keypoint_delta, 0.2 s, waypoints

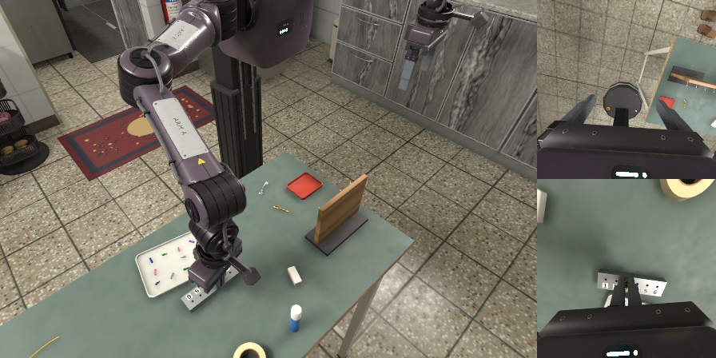R -115 679 361, -9 99 6, -55 0 -84, 5. L 347 409 752, 0 100 0, -64 0 -77, 110. Camera 712, -1 71 70, 100 1 0

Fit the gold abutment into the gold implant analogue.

R500503499503499504498499497 L500500500500500500500500500
